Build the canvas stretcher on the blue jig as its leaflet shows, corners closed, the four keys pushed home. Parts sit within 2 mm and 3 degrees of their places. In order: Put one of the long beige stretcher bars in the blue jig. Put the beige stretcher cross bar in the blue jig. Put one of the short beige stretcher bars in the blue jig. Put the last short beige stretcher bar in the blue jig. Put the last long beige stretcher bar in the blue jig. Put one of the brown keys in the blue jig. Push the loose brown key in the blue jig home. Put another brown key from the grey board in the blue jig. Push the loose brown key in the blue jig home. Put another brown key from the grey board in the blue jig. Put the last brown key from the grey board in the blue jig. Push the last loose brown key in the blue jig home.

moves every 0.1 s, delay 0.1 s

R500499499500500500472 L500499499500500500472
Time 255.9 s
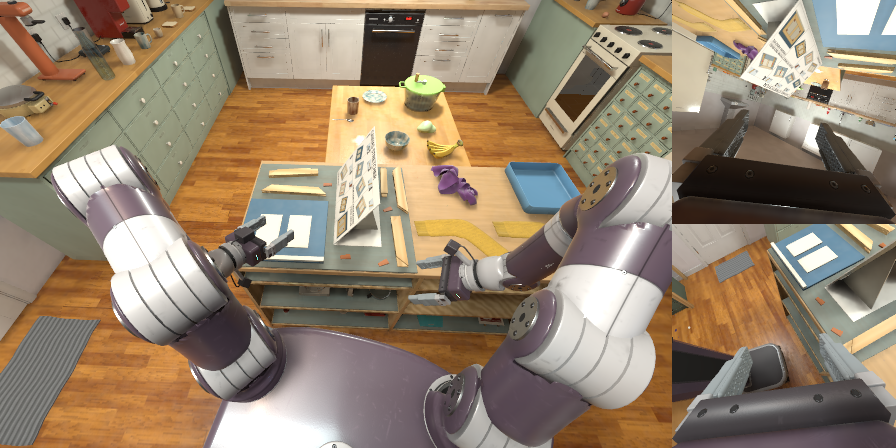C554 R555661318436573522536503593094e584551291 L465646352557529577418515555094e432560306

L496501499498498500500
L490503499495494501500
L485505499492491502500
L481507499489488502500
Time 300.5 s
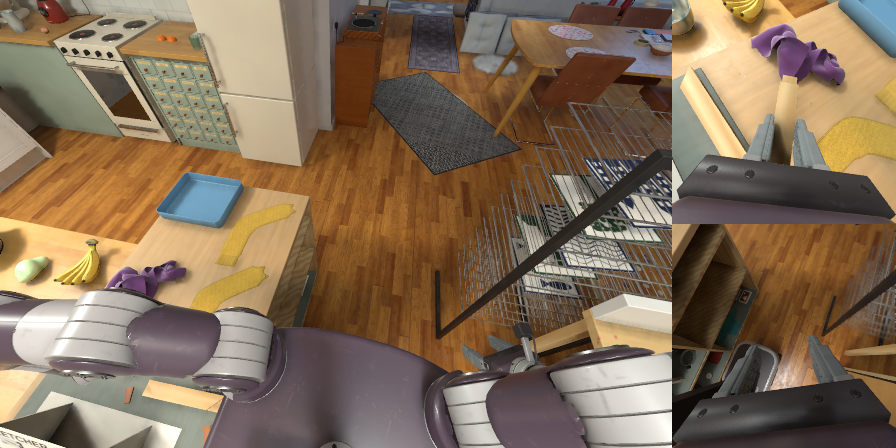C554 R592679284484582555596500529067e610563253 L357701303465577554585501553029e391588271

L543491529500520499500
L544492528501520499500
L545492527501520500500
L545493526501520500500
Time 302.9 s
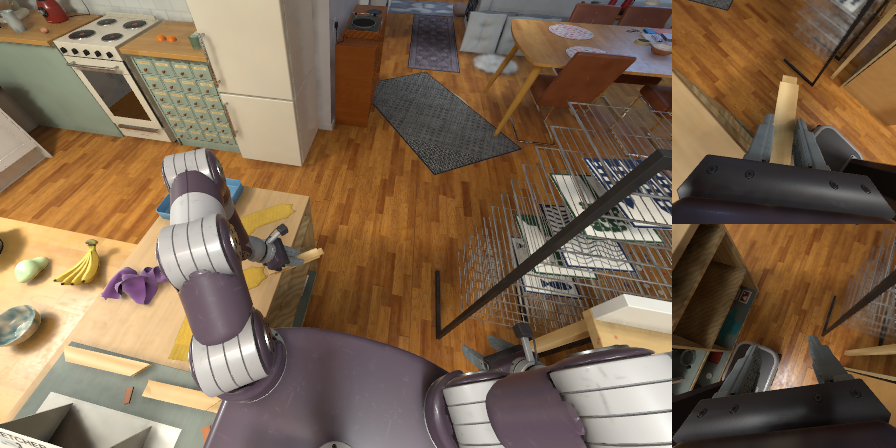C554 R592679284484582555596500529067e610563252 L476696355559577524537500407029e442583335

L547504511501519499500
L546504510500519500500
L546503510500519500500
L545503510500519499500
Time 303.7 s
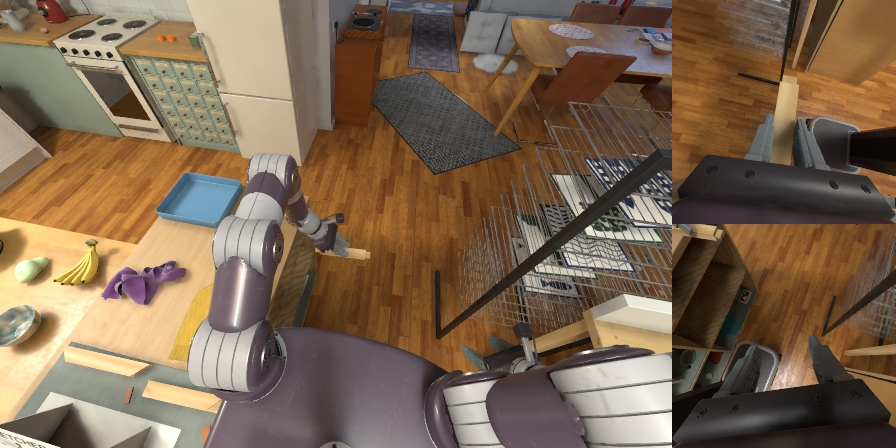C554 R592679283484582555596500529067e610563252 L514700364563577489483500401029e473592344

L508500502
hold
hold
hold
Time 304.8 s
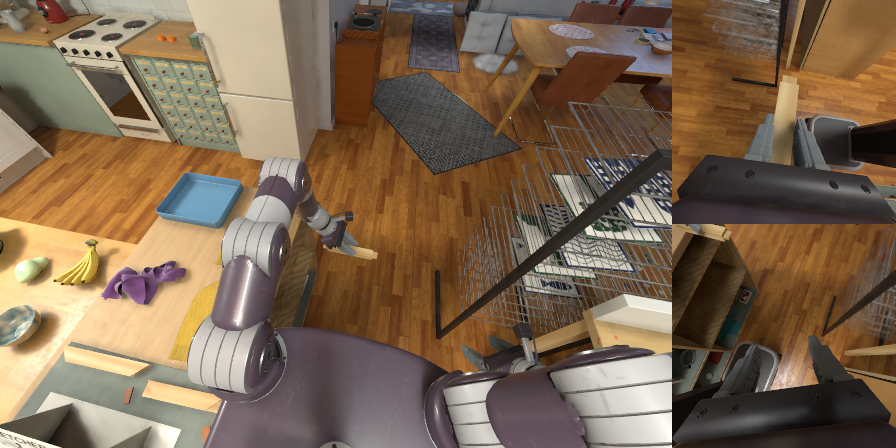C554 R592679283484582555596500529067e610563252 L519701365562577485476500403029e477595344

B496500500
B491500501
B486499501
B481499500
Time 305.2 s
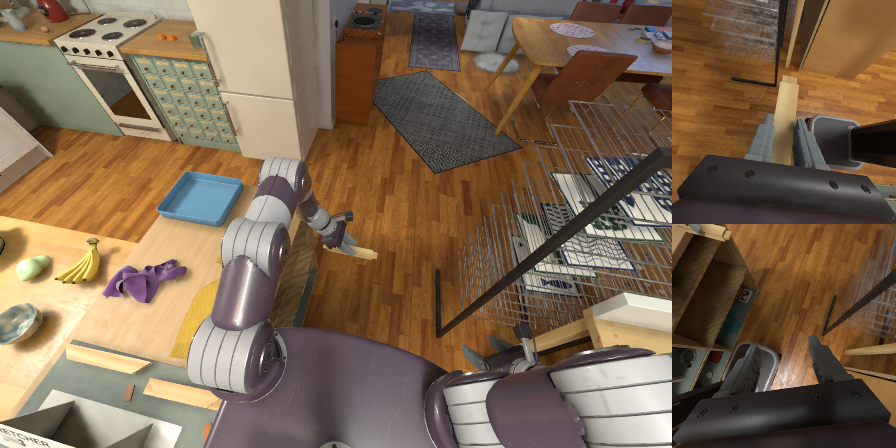C554 R592680283484582555596500529067e610563251 L519701364562577484476499403029e477595344

B476499500
L499499498 B471499501
B467499501
B464499500
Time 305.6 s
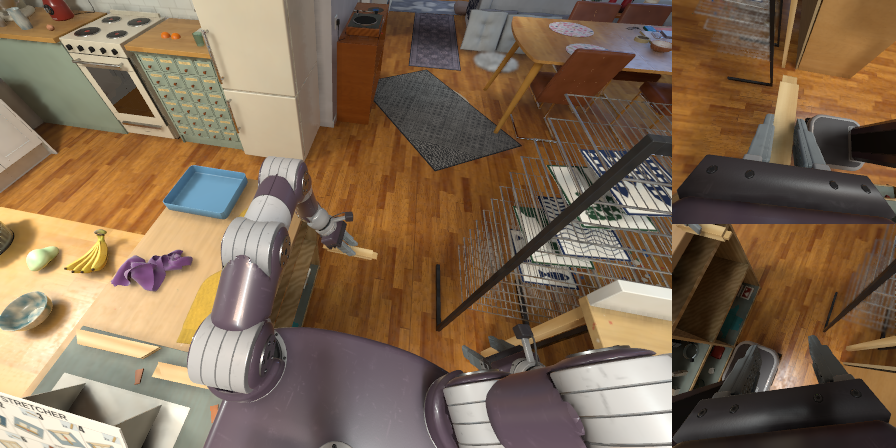C554 R592679283484582555596500529067e610563253 L519701365562577485476500403029e477594345

B459498500
B455498501
B451498501
B448498501
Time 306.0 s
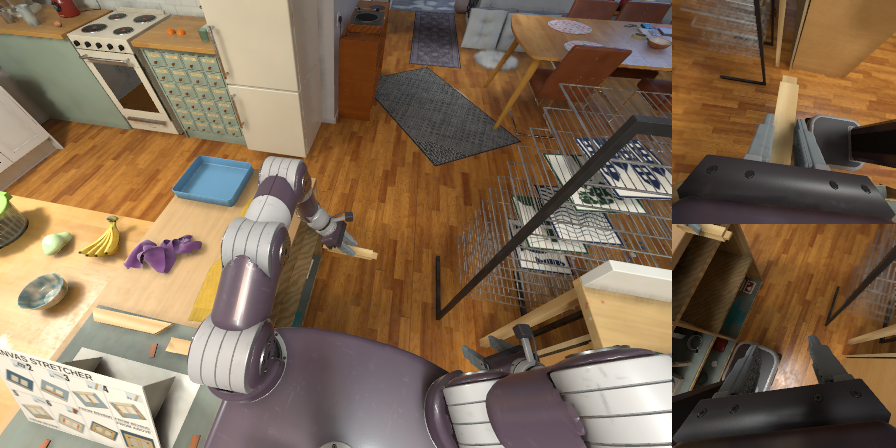C554 R592680283484582555596500529067e610563254 L519701365562577484476500403029e477595346

B444498501
B441498501
B438498501
B436498501
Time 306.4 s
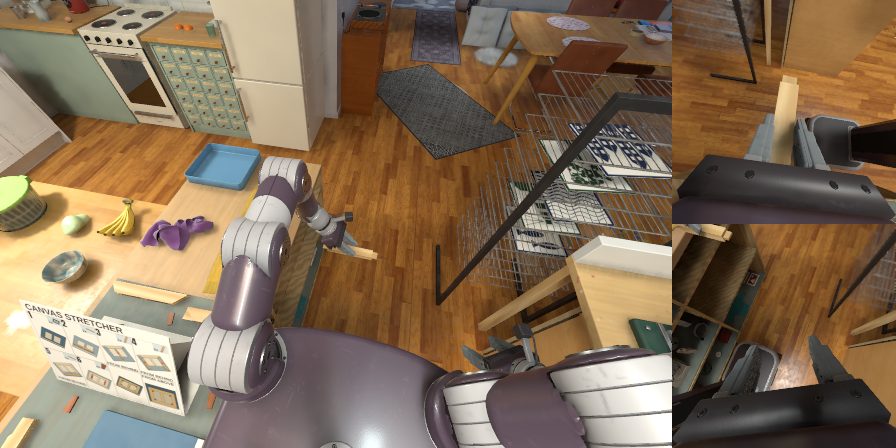C554 R592679283484582555596500529067e610563255 L519701365562577484476500403029e477595347

B433497501
B432497502
B431497502
B428497501
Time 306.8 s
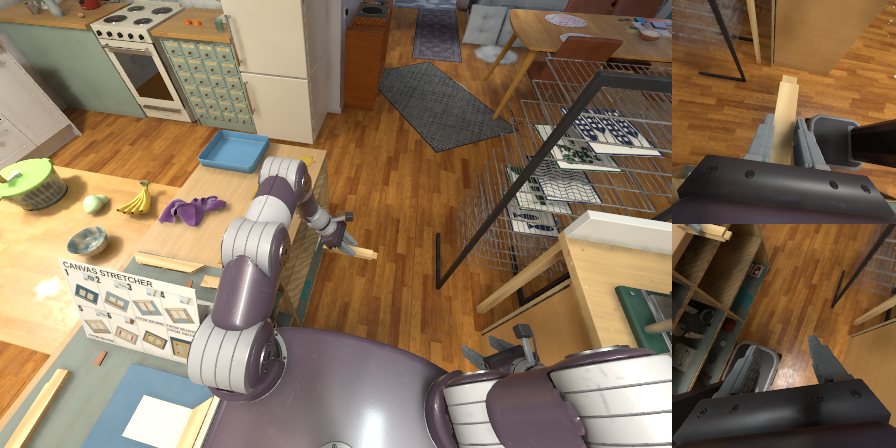C554 R592679283484582555596500529067e610563256 L519701365562577485476500403029e477595348

B427497501
B427498501
B426497502
B427497502
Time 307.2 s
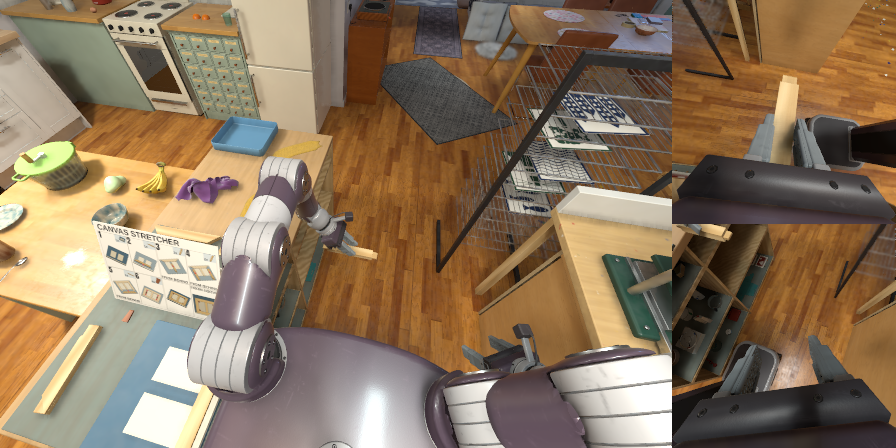C554 R592679283484582555596500529067e610563256 L519701365562577485476500403029e477595348

B427497501
B428497501
B429497501
B429498501
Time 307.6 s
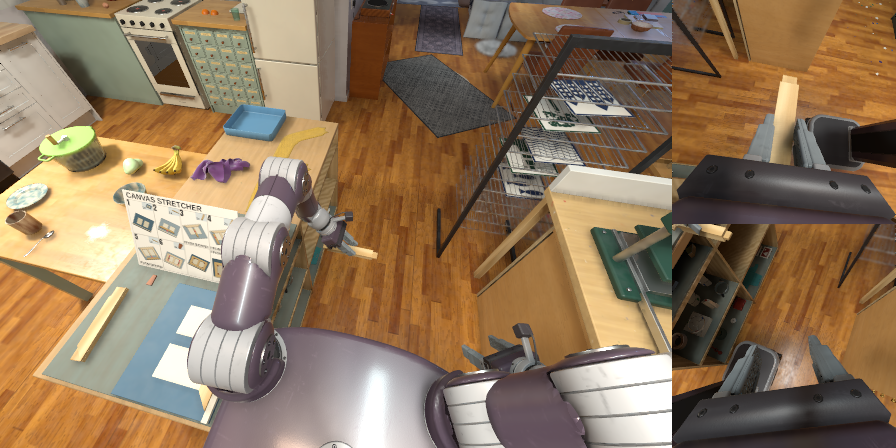C554 R592679284484582555596500529067e611563256 L519701365562577485476500403029e477595348

B431498501
B434497501
B435497502
B437498502
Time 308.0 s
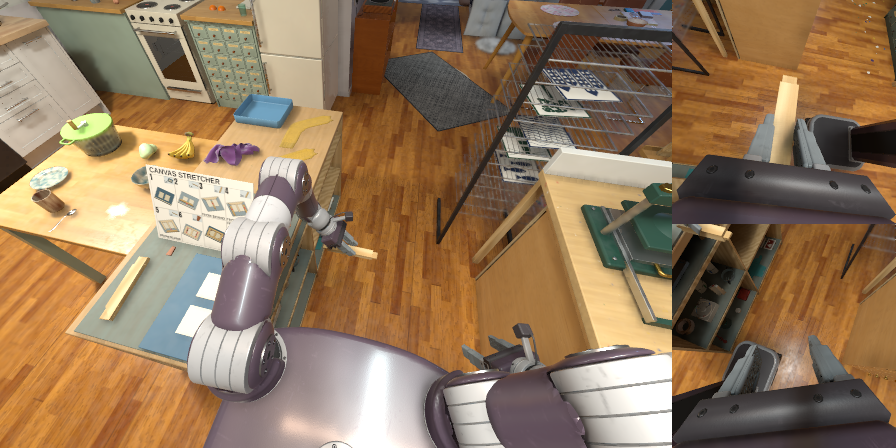C554 R592679284484582555596500529067e611563256 L519701365562577485476500403029e478595348

B440498501
B444498501
B446498501
B450498501
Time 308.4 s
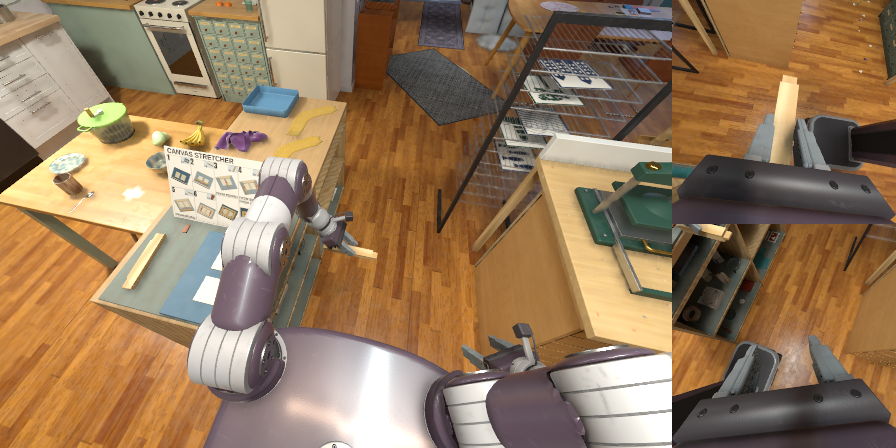C554 R592679284484582555596500529067e611563256 L519701365562577485476500403029e477595347

B454498501
B457498501
B461498500
B465499500
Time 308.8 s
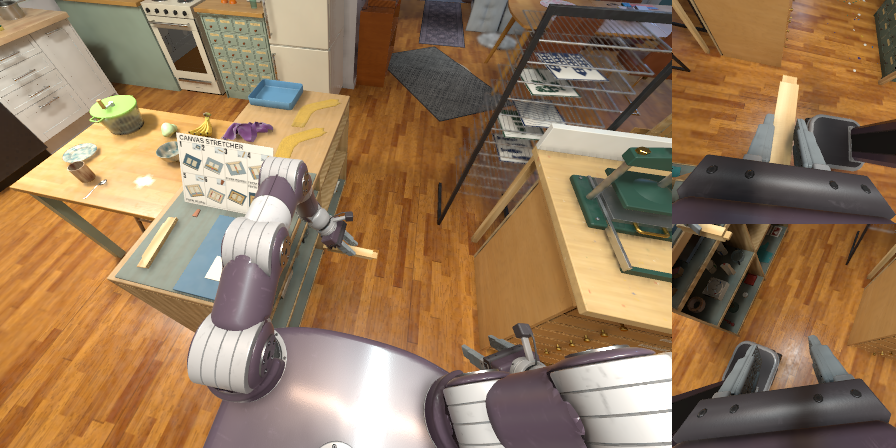C554 R592679284484582555596500529067e610563255 L519701365562577485476500403029e477595347

B470499501
B474499501
B479499500
B484500500
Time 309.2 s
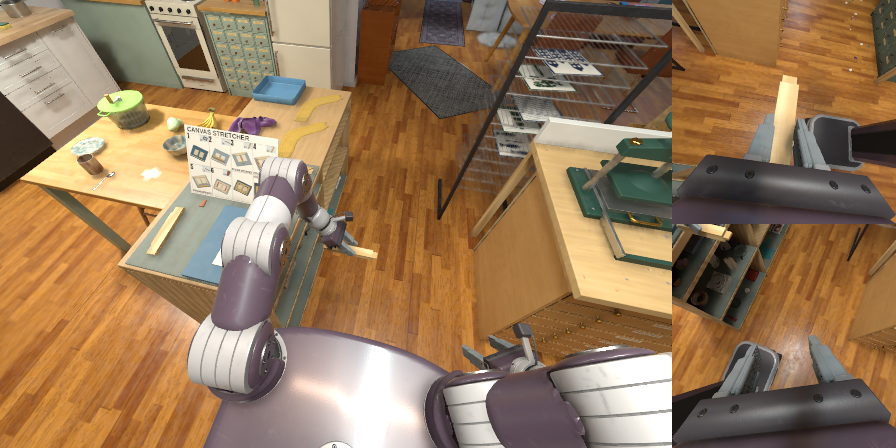C554 R592679284484582555596500529067e610563254 L519701365562577485476500403029e477595346

B489500500
L499500501 B493500500
hold
B500506500
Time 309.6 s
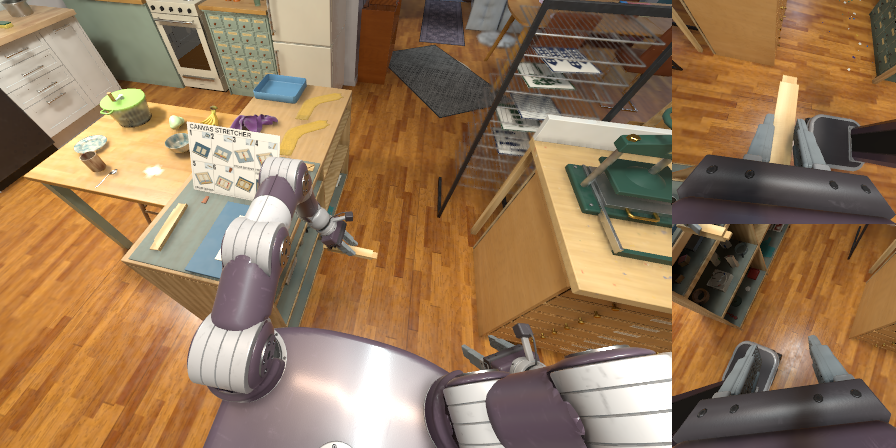C554 R592679284484582555596500529067e610563253 L519701365562577485476500403029e477595345

B501514500
B501523501
B502532501
B502540501
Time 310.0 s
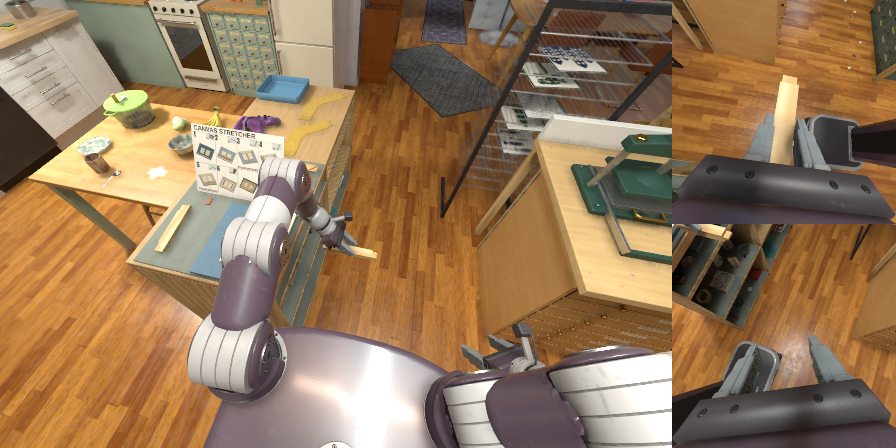C554 R591680284483582555596500529067e609563252 L517701365562577485476500403029e476595344

B502548501
B502554501
B503558501
B503563501
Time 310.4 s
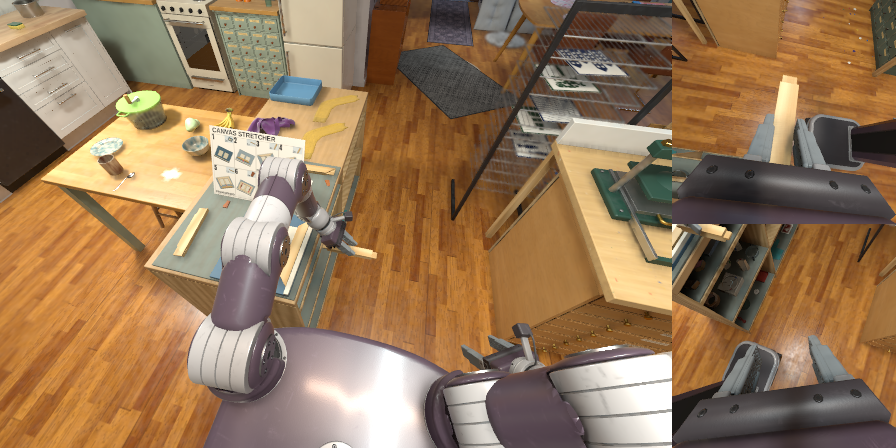C554 R591680284484582555596500529067e612563251 L518701365562577485476500403029e479595343

B503566501
B503568501
B503568501
B503567501
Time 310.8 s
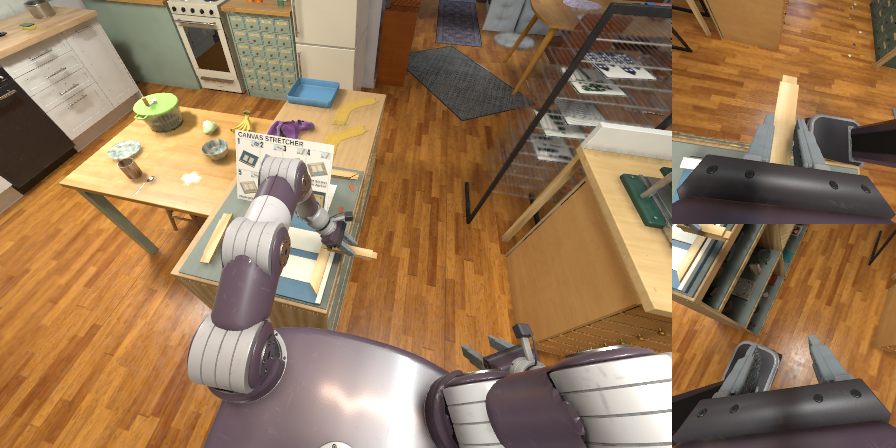C554 R592679283484582555596500529067e613563251 L519701365562577485476500403029e480595343

B503565502
B502562502
B502558501
B503553500
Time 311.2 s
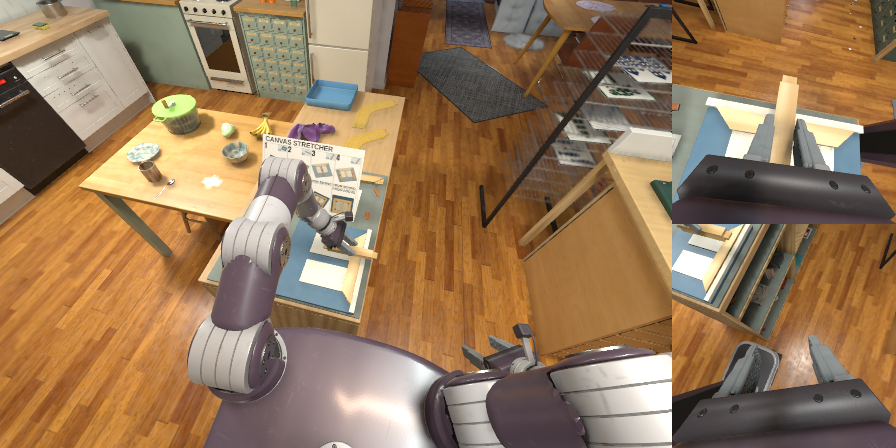C554 R592679283484582555596500529067e613563251 L519701365562577484476500403029e480595343

B502546501
B502539501
B501530501
B501523500
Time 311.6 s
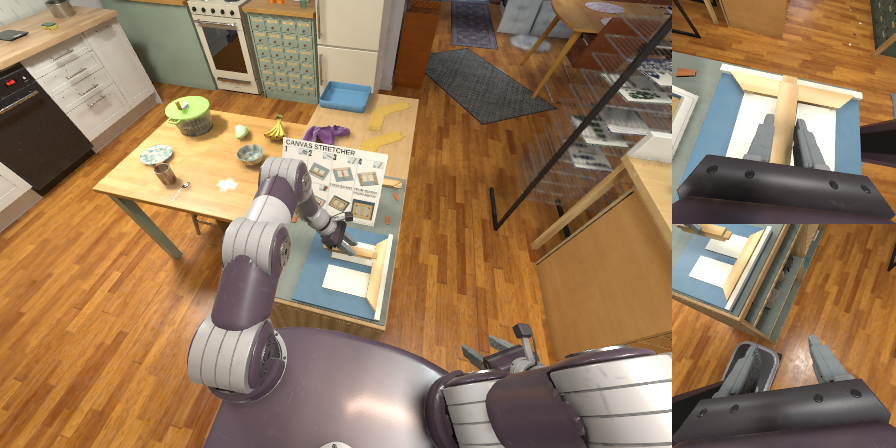C554 R593679283484582555596499529067e613563251 L519701365563576484476500403029e480595343

B501514500
hold
hold
hold
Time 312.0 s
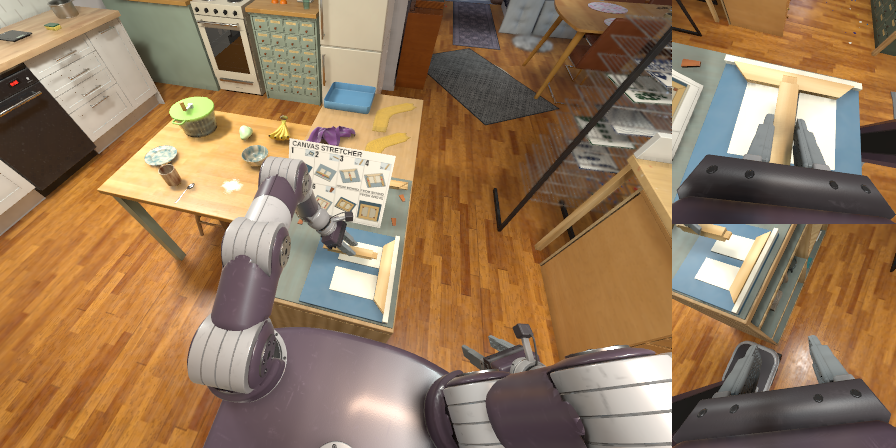C554 R593679283484582555596500529067e611563252 L519701365563576484476500403029e478595344

hold
hold
hold
hold
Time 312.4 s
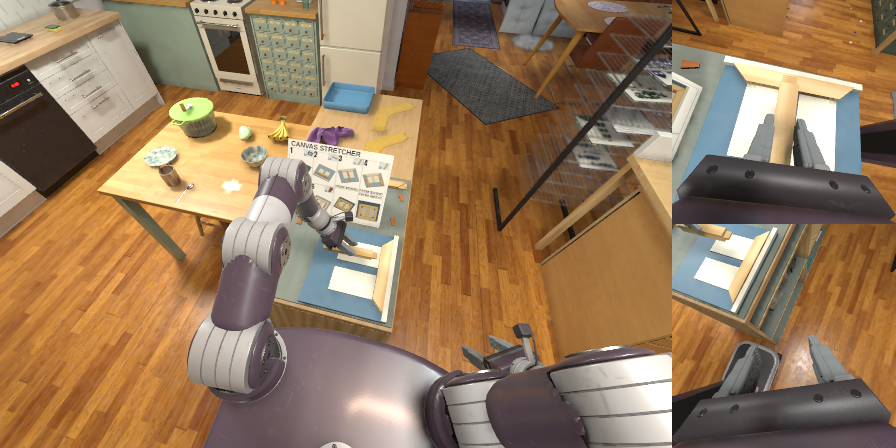C554 R592679283484582555596500529067e610563252 L519701365562577485476500403029e476595344

hold
L500501498
L502511496
L504522494500501500500
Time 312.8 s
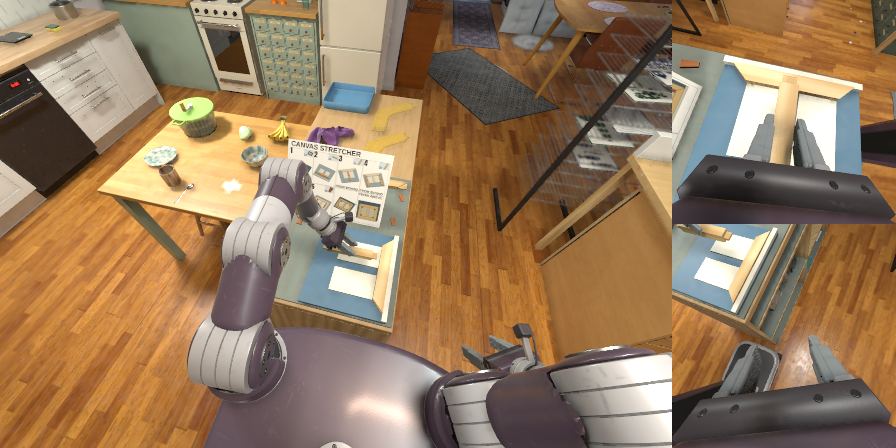C554 R592679283484582555596500529067e610563252 L519702365562577485476500403029e476595344

L505524493
L504520494501501500500
L502512496
L500506497
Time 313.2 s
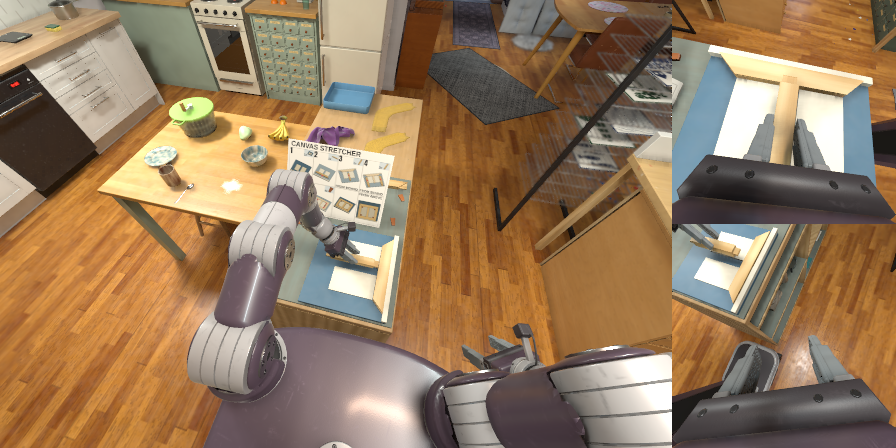C554 R592679283484582555596500529067e610563252 L521712362562577483474500403029e479604344

L500502498
hold
hold
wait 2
L497508496
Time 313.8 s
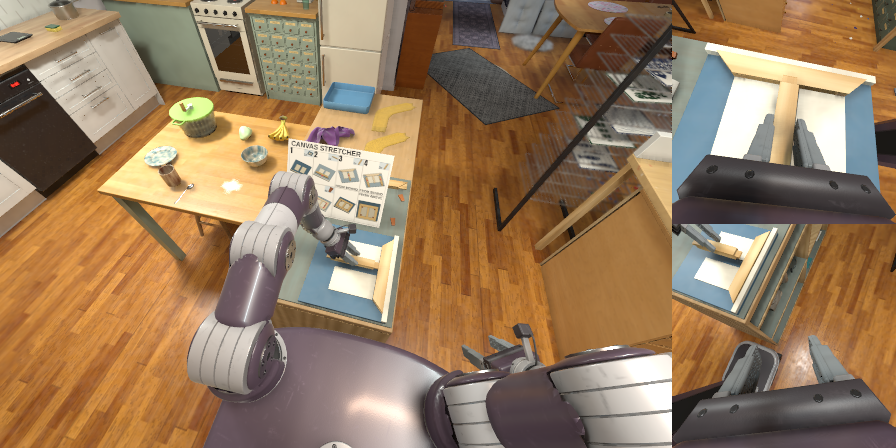C554 R592679283484582555596500529067e610563252 L522713362562577484474500403029e479605344

L495516494499500500500
L496515496
L497511497
L500508498
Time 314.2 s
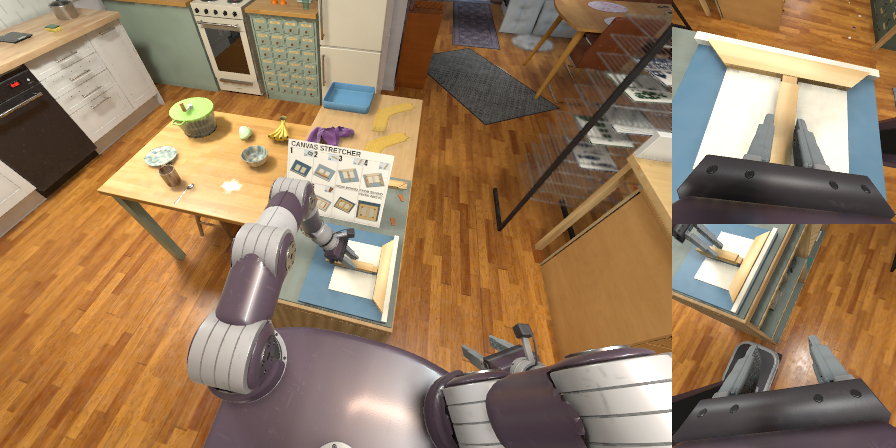C554 R592679283484582555596500529067e610563252 L520718360562577483474499403029e479610345

L503506498
L504502498
L505502497
L506502497
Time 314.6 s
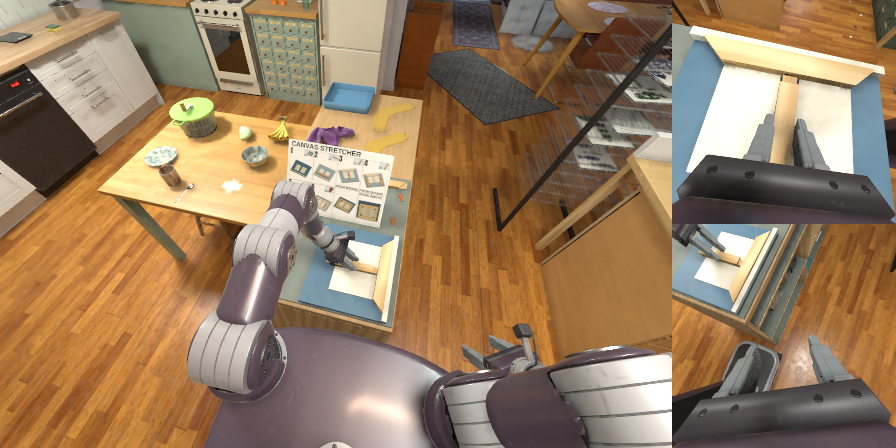C554 R592679284484582555596500529067e610563252 L521720360562577483474499403029e479612345

L505502497
L503502498
hold
hold
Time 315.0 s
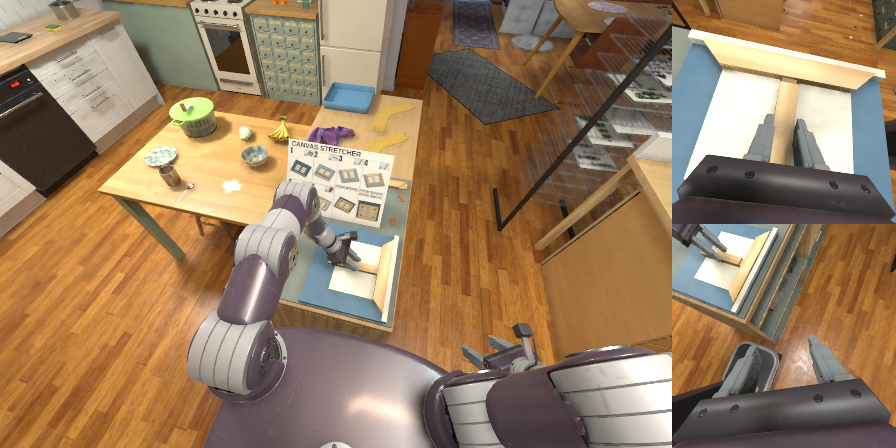C554 R592679284484582555596500529067e610563252 L523720360562577483474499403029e481612344

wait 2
L500501498500501500500
L499501498
L497500499
L497499499
L497499499
hold
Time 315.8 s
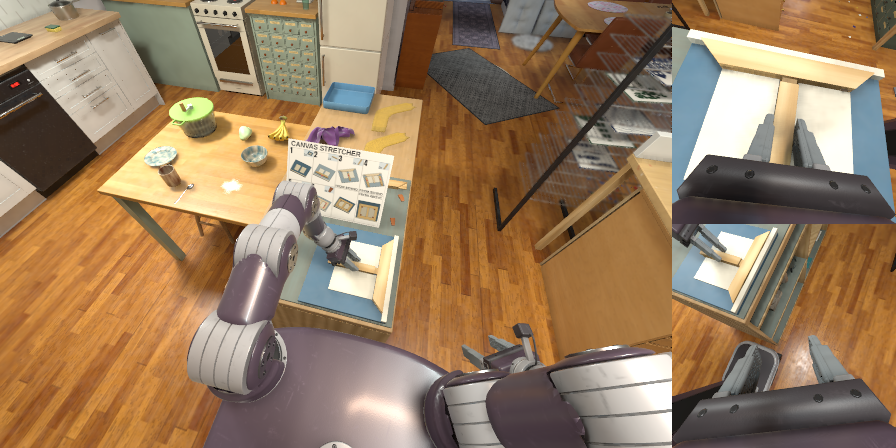C554 R592680284484582555596500529067e610563252 L522720360562577482474499403029e480612344

L500499498
L503499498
L504499498
L503499498
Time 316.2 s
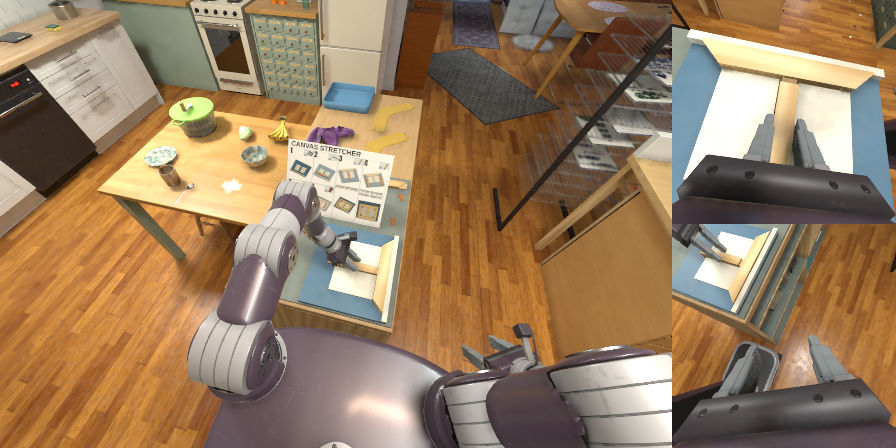C554 R592679283484582555596500529067e610563252 L523720359562577483474499403029e481612344

hold
hold
L499499499500501500500
hold
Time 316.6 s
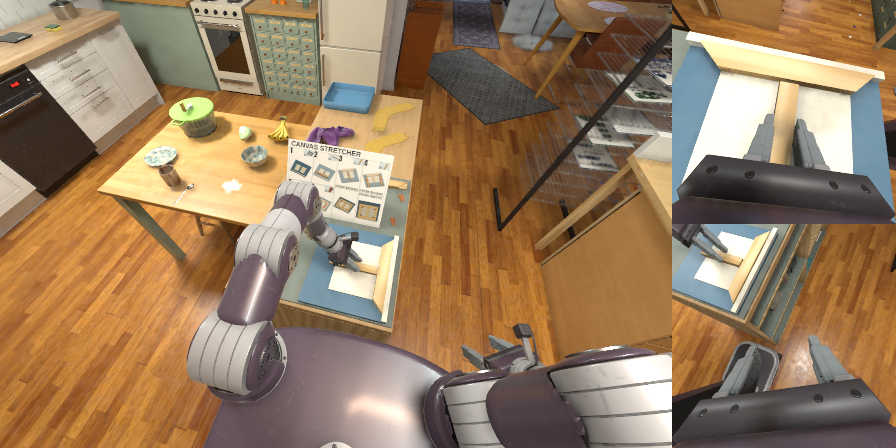C554 R592679283484582555596500529067e610563252 L524720359562577483474499403029e481612344

hold
L503499498
L506499497500500500500
L505499498
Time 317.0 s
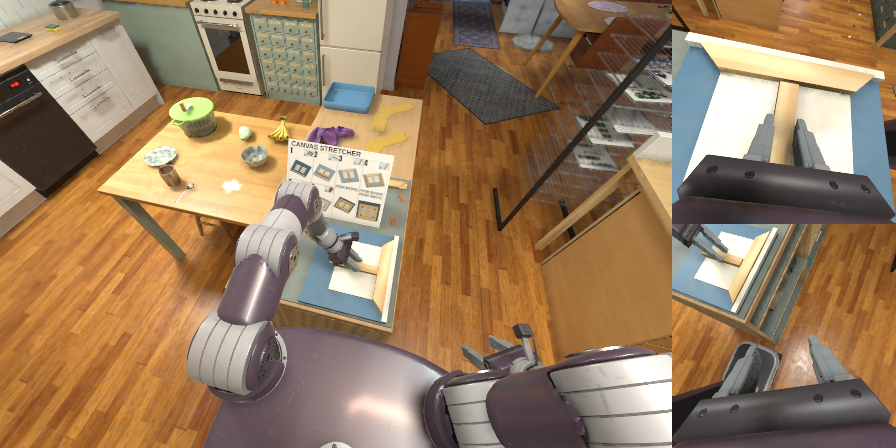C554 R592679283484582555596500529067e610563252 L524720359562577482473499404029e482612344

L503499498
hold
hold
hold
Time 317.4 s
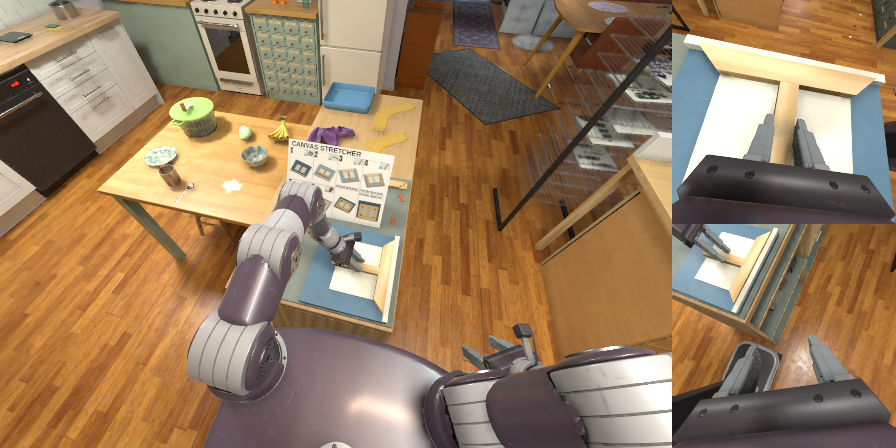C554 R592679283484582555596500529067e610563252 L526720359561577482474499404029e483612343

hold
hold
L503499499
L505499498
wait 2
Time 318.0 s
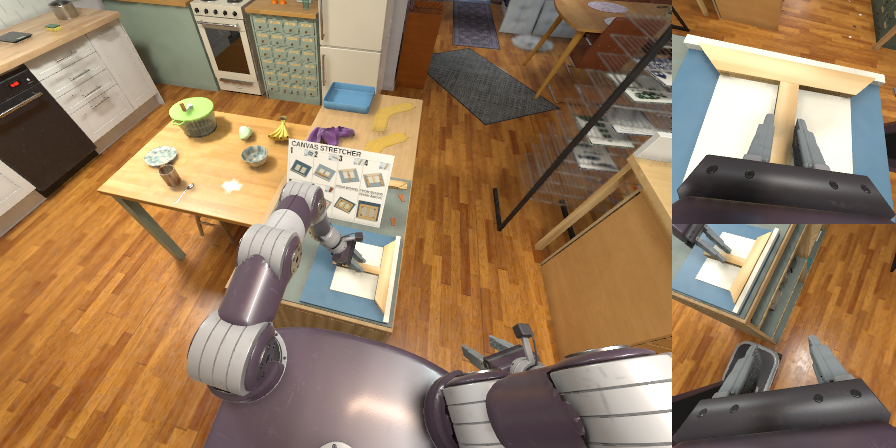C554 R592679283484582555596500529067e610563252 L527720358561577482474499404029e484612343

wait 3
L502499499
L504499498
hold
hold
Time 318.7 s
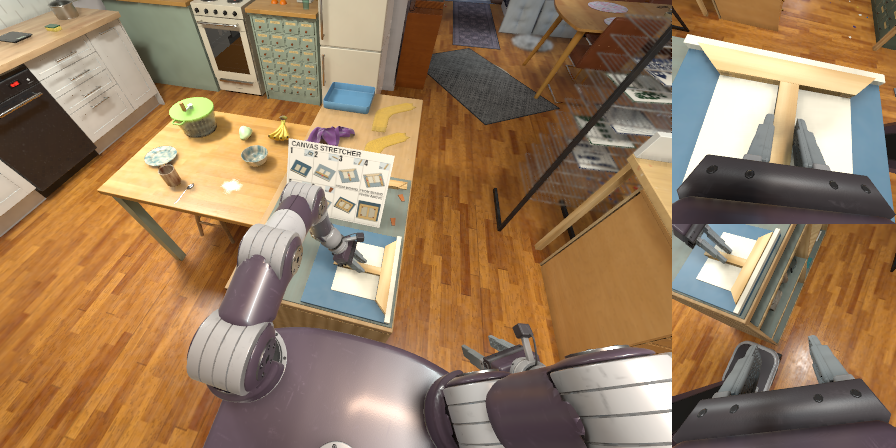C554 R592679283484582555596500529067e610563252 L528720358561577482474499404029e485612343

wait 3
L501500499500500499514
hold
hold
L499499500
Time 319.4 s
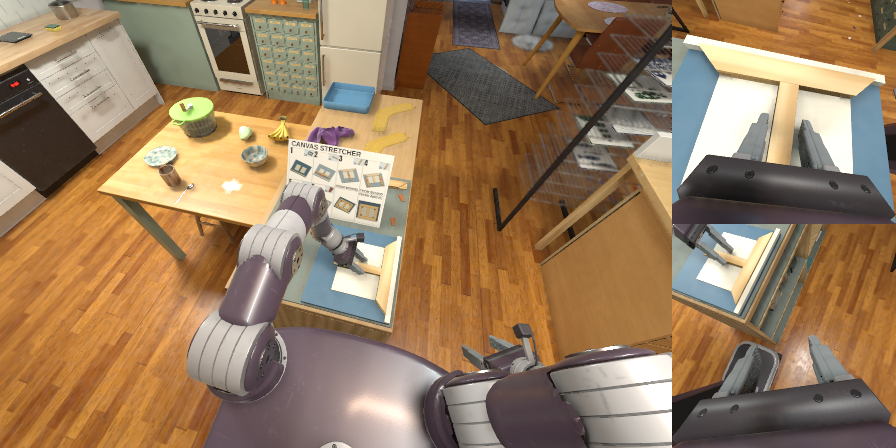C554 R592679283484582555596500529067e610563252 L528720358562577482474499404043e485612343

L498492500
L498479499
L495471500500498500523
L489472503500494501500
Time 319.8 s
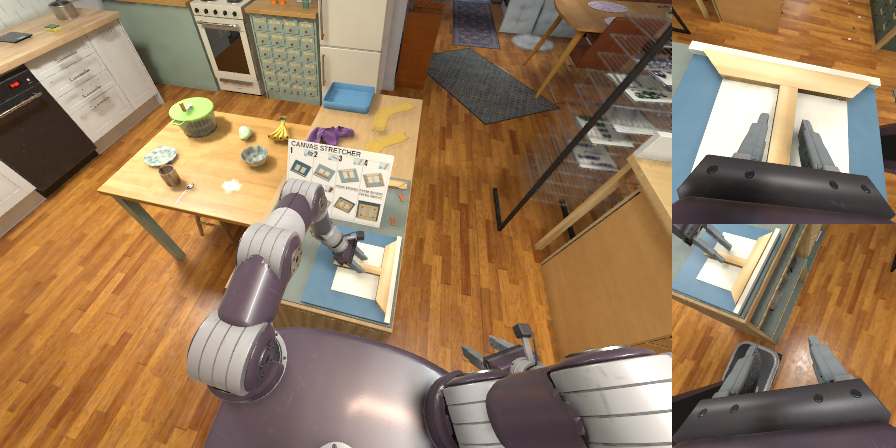C554 R592679283484582555596500529067e610563252 L528716358562577483474499404043e484608343

L482479506500490501500
L473488508500486500500
L467494511500483500500
L466496512499482501500
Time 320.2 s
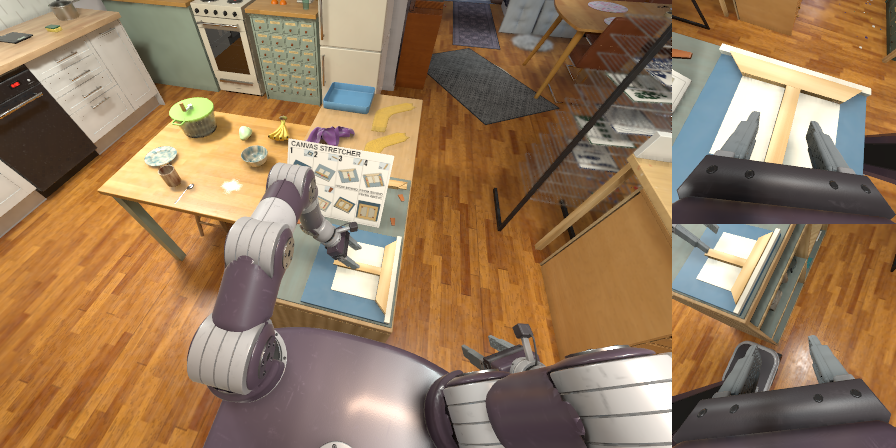C554 R592680283484582555596500529067e610563252 L520707361563577492489500401066e478597343

L466495511499481501500
L466495511500481501500
L467496511500482501500
L466497511500482501500
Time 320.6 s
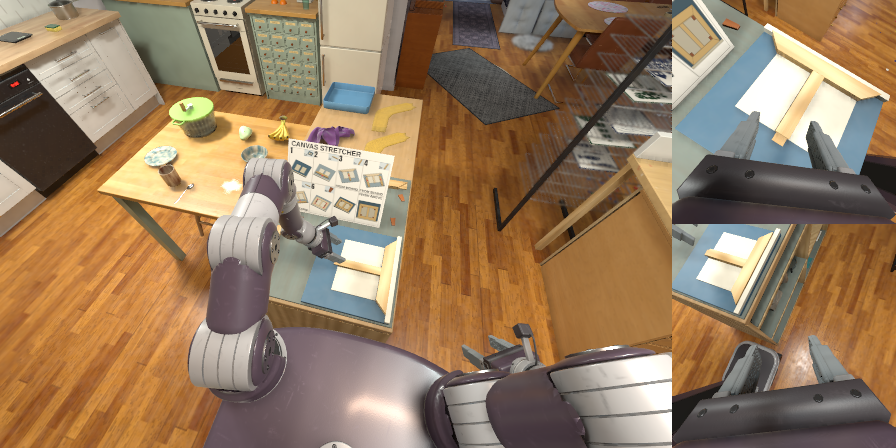C554 R592679283484582555596500529067e610563252 L506705366562578510517499402066e468594342

L466498511500482501500
L466499511500482501500
L465499511500482501500
L465500510500482502500
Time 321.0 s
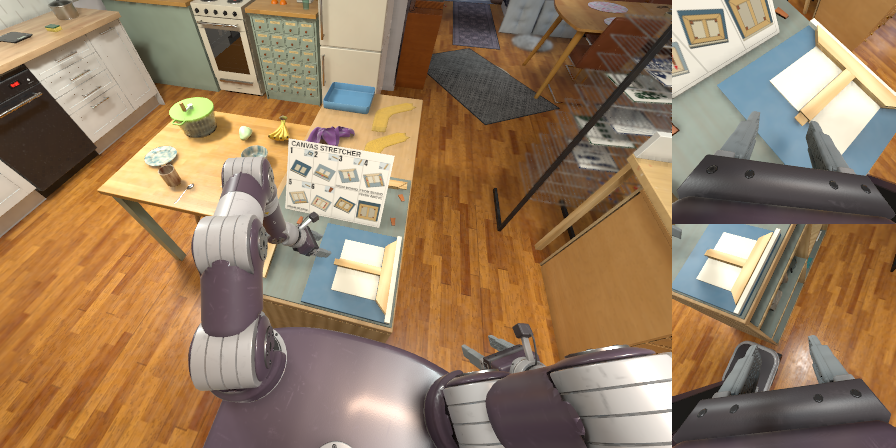C554 R592679284484582555596500529067e610563252 L491705372556579526544499410066e459592341

L466501510500481502500
L466503510500481501500
L465503511500482501500
L464504510499481501500
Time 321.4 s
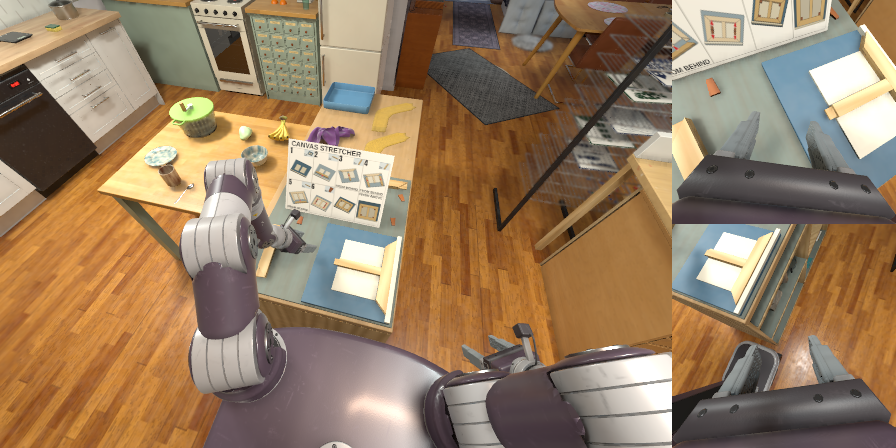C554 R592679284484582555596500529067e610563252 L476706377545580540567499426066e452592339

L465505510499481501500e487505500
L465506510500481501500e488505500
L465507510500482501500e488507499
L465507509500482501500e489507499
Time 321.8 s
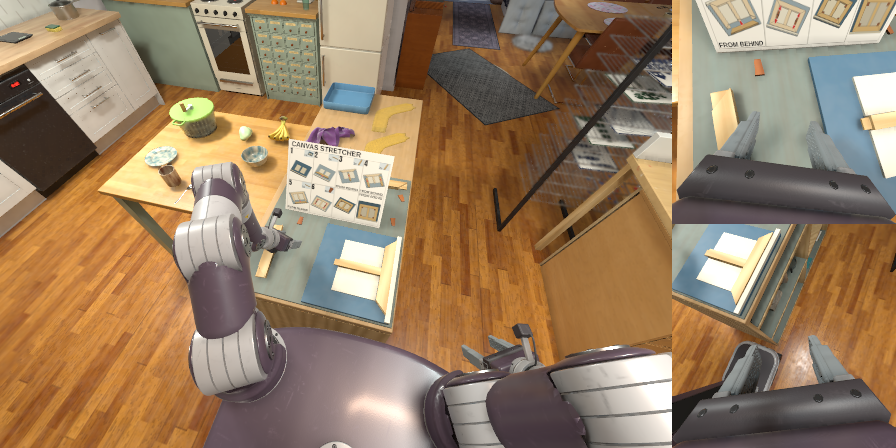C554 R592680284484582555596500529067e610564252 L460709381531581550586499448066e445594338

L466506509500482501500
L467506508499482501500
L472505507499485501500
L480503505500489501500
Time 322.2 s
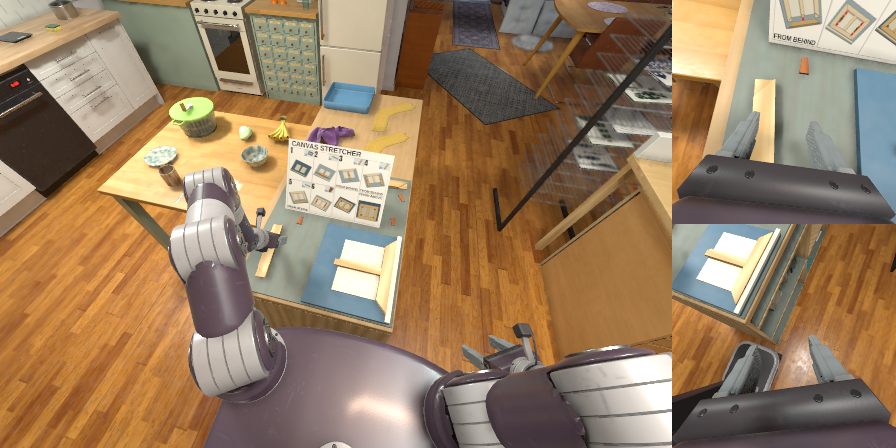C554 R592679284484582555596500529067e610563252 L445712385516581556596499473066e441597338

L488501503500493501500
L493500501500496500500
L497500501
hold
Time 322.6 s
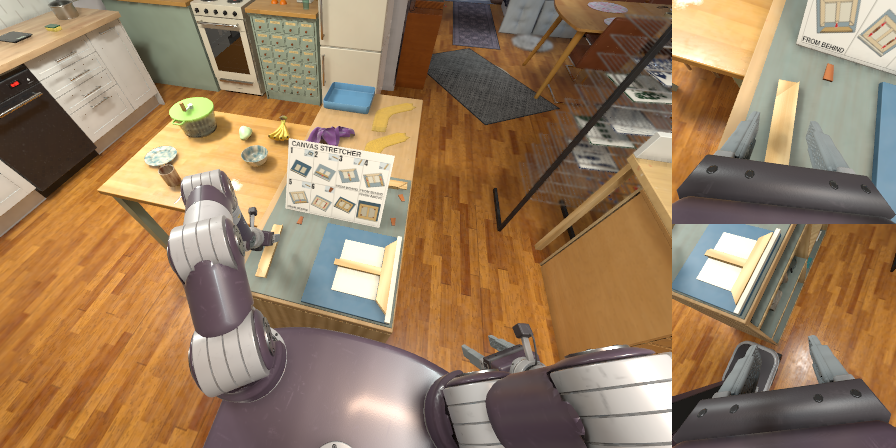C554 R592679284484582555596500529067e610563252 L439713387509582557599500485066e439598338

hold
hold
hold
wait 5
L503507503499500501496
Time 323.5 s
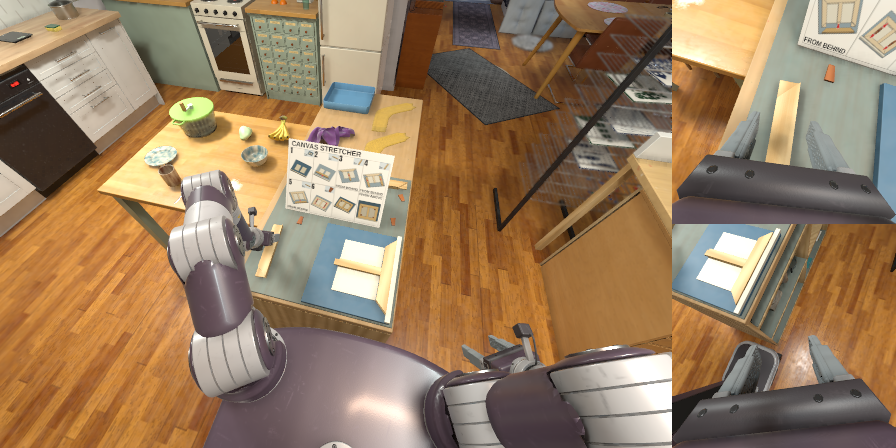C554 R592679284484582555596500529067e610563252 L439713387509582557599500485066e439599338

L504516507
L504520507
L502519504
L501514501
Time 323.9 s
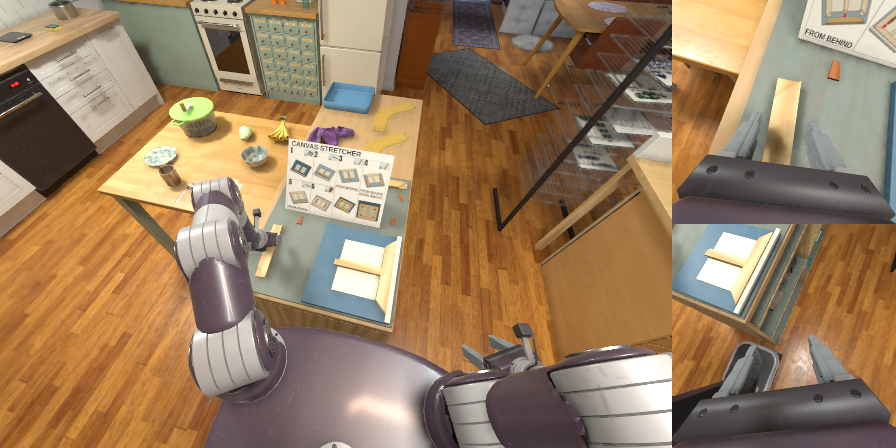C554 R592679283484582555596500529067e610563252 L440720390508582556599500485062e441605339

L500509499
L500504499
hold
hold
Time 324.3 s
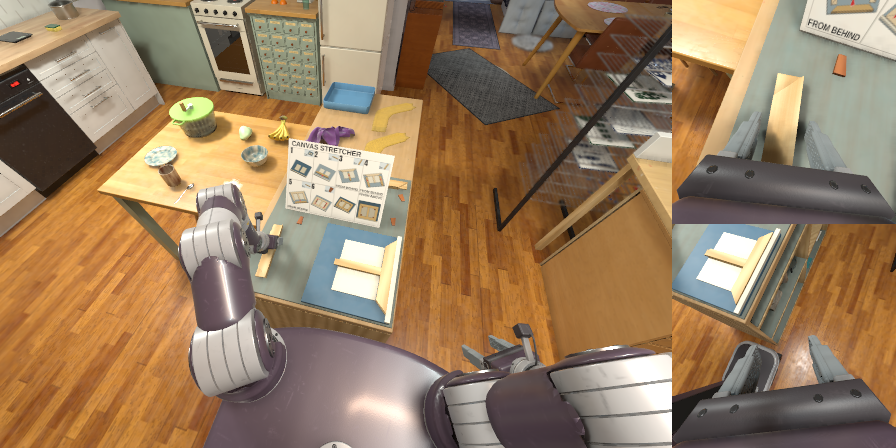C554 R592679283484582555596500529067e610563252 L441724391508582556599500485062e441610340

L500499499500500500460
L500499499500500500460
L500499499500500500460
L500499499500500500490
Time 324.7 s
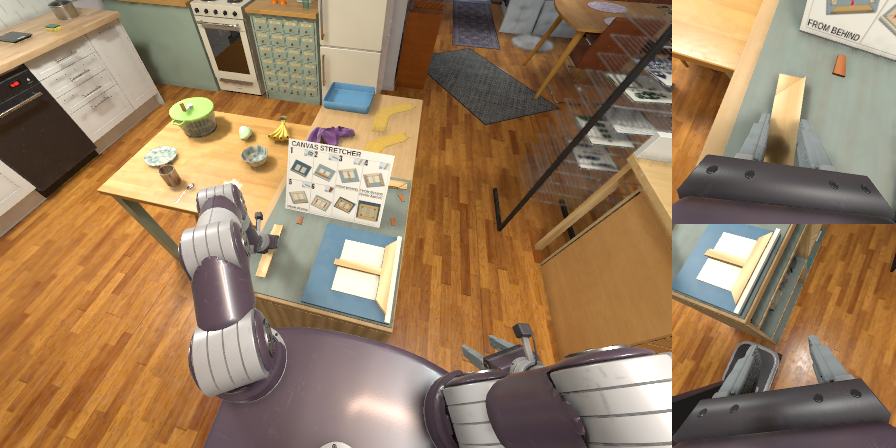C554 R592679284484582555596500529067e610563252 L441724390508582556599500485039e441610339

L500499499500500500490
L499499499500500500490
hold
L500499499
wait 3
L500486499
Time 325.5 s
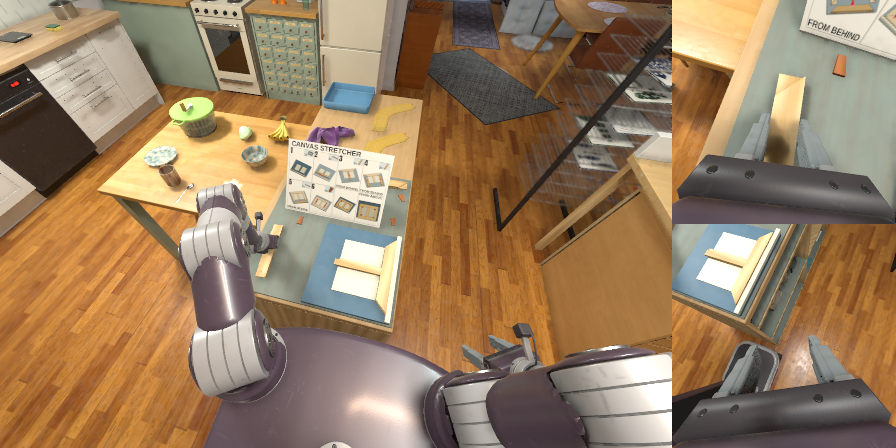C554 R592679284484582555596500529067e610563252 L441724390508582556599500485040e441610340

L501473498500501500500
L506468494500505500500
L513471490500508500500
L521476484499513500500
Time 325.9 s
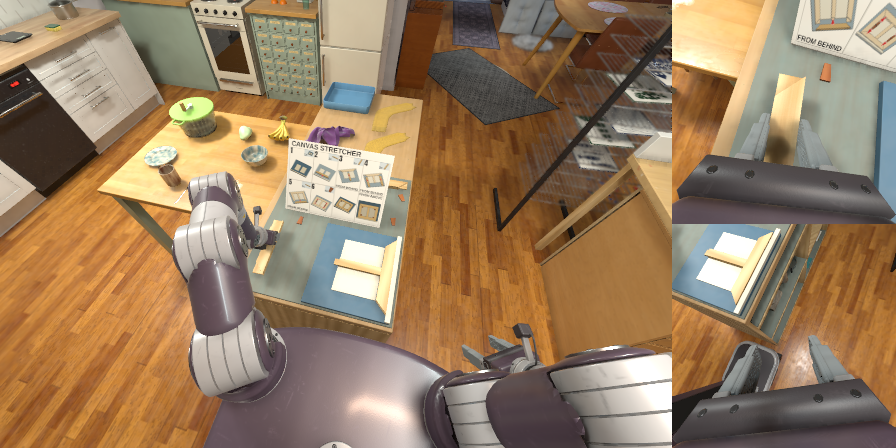C554 R592679283484582555596500529067e610563252 L442713389510582556598501481040e441601339

L527482479499517500500
L530484477500518499500
L530484476500519499500
L530484475500519499500
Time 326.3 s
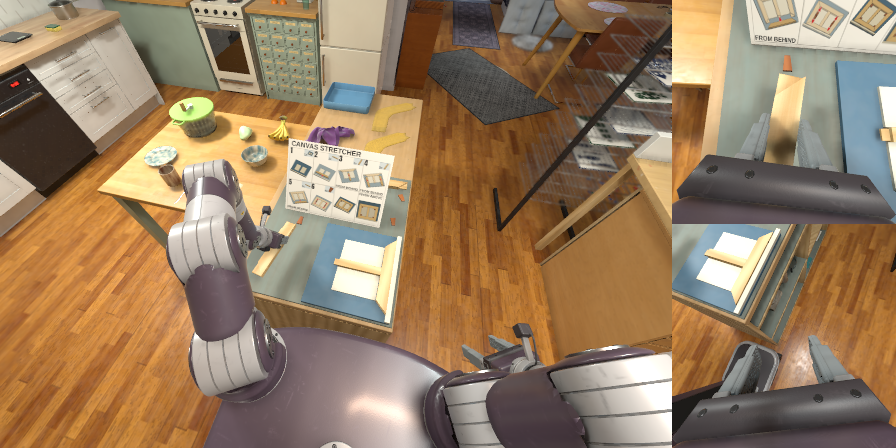C554 R592679284484582555596500529067e610563252 L454705380523583551591501458040e444591337

L531485475500519499500
L530487476500519499500
L530489475500519499500
L530492475500519499500
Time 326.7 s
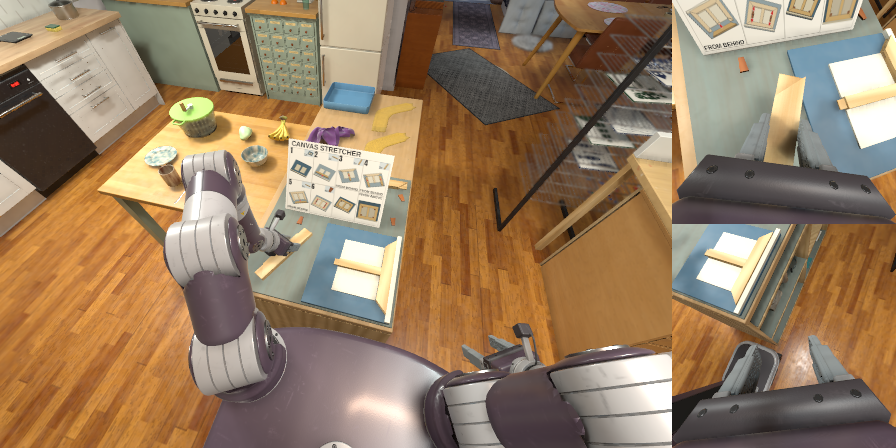C554 R592679284484582555596500529067e610563252 L467699370537582543575501434040e447584335

L530494475500519500500
L529497475499519500500
L529500474499519499500
L529502474500519499500
